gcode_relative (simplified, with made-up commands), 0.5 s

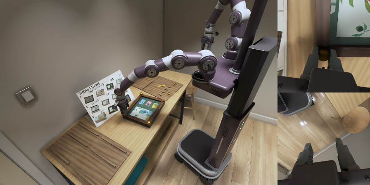R 314 -268 317, 1 0 -100, 98 -18 1, 50. L 426 591 60, 0 0 -100, -98 -19 0, 24. Base. Camera -336 969 870, 65 -46 -60, -63 -77 -9

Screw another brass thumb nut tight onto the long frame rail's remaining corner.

T2 G91 G1 X-0.1 Y0.0 Z0.0 A0.4 B-0.1 C-34.4 S15.0
